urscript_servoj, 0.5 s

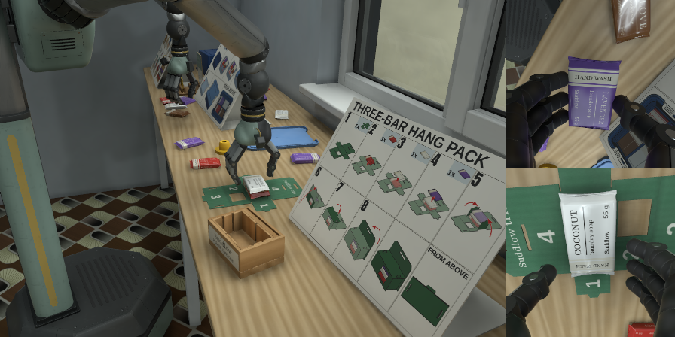R joints -41 106 9 109 -55 1 -47, 383 -502 39, -1 0 -100, -96 28 1, 74, tips 0 -46 145, 23 45 147, 0 46 147, -23 46 147. L joints 99 18 -110 111 -71 2 18, 441 48 99, 0 0 -100, 96 28 0, 45, tips 0 32 145, 23 -30 147, 0 -30 146, -23 -30 146. Torso joints 702. Base. Camera -143 -1328 515, 49 76 -43, 84 -54 0
servoj([-0.7191, 1.8498, 0.1612, 1.8999, -0.9669, 0.0213, -0.8221]) # right
rq_move(105) # right
set_thumb([0.000, -0.046, 0.145]) # right
set_index([0.023, 0.045, 0.147]) # right
set_middle([0.000, 0.046, 0.147]) # right
set_ring([-0.023, 0.046, 0.147]) # right
servoj([1.7339, 0.3175, -1.9192, 1.9327, -1.2358, 0.0423, 0.3093]) # left
rq_move(165) # left
set_thumb([0.000, 0.032, 0.145]) # left
set_index([0.023, -0.030, 0.147]) # left
set_middle([0.000, -0.030, 0.146]) # left
set_ring([-0.023, -0.030, 0.146]) # left
set_torso([0.702])
set_base([0.000, 0.000, 0.0000])

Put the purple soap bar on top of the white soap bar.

servoj([-0.3261, 1.5564, 0.0730, 2.0196, -1.3591, -0.0796, -0.5521]) # right
rq_move(98) # right
set_thumb([0.000, -0.049, 0.145]) # right
set_index([0.023, 0.047, 0.147]) # right
set_ring([-0.023, 0.047, 0.147]) # right
servoj([1.7342, 0.3176, -1.9191, 1.9307, -1.2361, 0.0439, 0.3076]) # left
rq_move(195) # left
set_thumb([0.000, 0.016, 0.141]) # left
set_index([0.023, -0.021, 0.145]) # left
set_middle([0.000, -0.022, 0.145]) # left
set_ring([-0.023, -0.021, 0.145]) # left
set_base([0.000, 0.000, -0.0001])
